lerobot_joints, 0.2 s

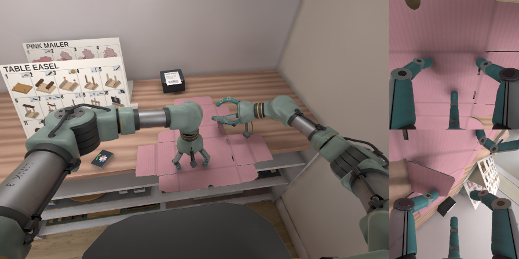R joints 46 41 -51 69 133 -55 -64, 634 -190 868, 42 80 -42, 10 42 90, 70, tips 0 -43 147, 37 21 147, -37 21 147. L joints 76 4 -100 80 104 -91 46, 480 -50 797, 1 -2 -100, -50 86 -2, 95, tips 0 55 147, 48 -27 147, -48 -27 146. Torso joints 372. Base. Head -8 49. Camera 100 -12 1404, 65 -9 -75, -14 -99 0
{"right_j1.pos": 46.4, "right_j2.pos": 41.0, "right_j3.pos": -50.6, "right_j4.pos": 68.5, "right_j5.pos": 133.1, "right_j6.pos": -55.2, "right_j7.pos": -64.1, "right_grip.pos": 49, "right_thumb_x.pos": 0.0, "right_thumb_y.pos": -43.3, "right_thumb_z.pos": 146.8, "right_index_x.pos": 37.2, "right_index_y.pos": 21.4, "right_index_z.pos": 146.8, "right_middle_x.pos": -37.1, "right_middle_y.pos": 21.5, "right_middle_z.pos": 146.6, "left_j1.pos": 75.8, "left_j2.pos": 4.1, "left_j3.pos": -99.7, "left_j4.pos": 80.3, "left_j5.pos": 103.8, "left_j6.pos": -91.1, "left_j7.pos": 46.1, "left_grip.pos": 67, "left_thumb_x.pos": 0.0, "left_thumb_y.pos": 55.5, "left_thumb_z.pos": 146.6, "left_index_x.pos": 48.0, "left_index_y.pos": -27.2, "left_index_z.pos": 147.0, "left_middle_x.pos": -48.1, "left_middle_y.pos": -27.2, "left_middle_z.pos": 146.3, "t1.pos": 372.1, "forward.pos": 0.0, "left.pos": 0.0, "turn_left.pos": 0.0, "pan.pos": -8.0, "tilt.pos": 48.6}

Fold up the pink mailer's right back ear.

{"right_j1.pos": 46.3, "right_j2.pos": 36.0, "right_j3.pos": -50.1, "right_j4.pos": 62.5, "right_j5.pos": 134.4, "right_j6.pos": -59.2, "right_j7.pos": -68.4, "right_grip.pos": 49, "right_thumb_x.pos": 0.0, "right_thumb_y.pos": -42.4, "right_thumb_z.pos": 146.1, "right_index_x.pos": 37.5, "right_index_y.pos": 21.6, "right_index_z.pos": 146.9, "right_middle_x.pos": -37.3, "right_middle_y.pos": 21.1, "right_middle_z.pos": 146.6, "left_j1.pos": 74.6, "left_j2.pos": 3.1, "left_j3.pos": -100.2, "left_j4.pos": 78.0, "left_j5.pos": 103.7, "left_j6.pos": -91.1, "left_j7.pos": 44.9, "left_grip.pos": 69, "left_thumb_x.pos": 0.0, "left_thumb_y.pos": 54.2, "left_thumb_z.pos": 146.3, "left_index_x.pos": 48.1, "left_index_y.pos": -31.8, "left_index_z.pos": 148.3, "left_middle_x.pos": -49.0, "left_middle_y.pos": -32.7, "left_middle_z.pos": 146.7, "t1.pos": 371.6, "forward.pos": -0.1, "left.pos": -0.1, "turn_left.pos": 0.0, "pan.pos": -7.9, "tilt.pos": 48.6}
